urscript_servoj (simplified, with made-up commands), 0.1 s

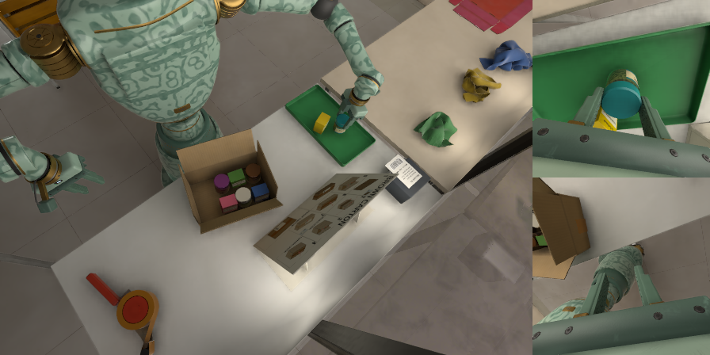R joints 91 84 -75 127 -108 105 12, 358 -317 1042, 1 26 -97, -1 -97 -26, 40. L joints 60 74 -74 75 -110 83 48, 422 536 825, -3 -14 -99, 97 -25 1, 53. Torso joints 323. Base. Camera 811 -87 1765, -32 23 -92, 50 86 5
right: servoj([1.5915, 1.4581, -1.3027, 2.2231, -1.8784, 1.8325, 0.2098])
right: rq_move(163)
left: servoj([1.0465, 1.2953, -1.2833, 1.3035, -1.9193, 1.4505, 0.8429])
left: rq_move(132)
set_torso([0.323])
set_base([0.000, 0.000, 0.0000])

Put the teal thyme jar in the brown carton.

left: servoj([1.0519, 1.3015, -1.2816, 1.3120, -1.9216, 1.4574, 0.8435])
left: rq_move(135)
set_base([0.000, 0.000, 0.0001])
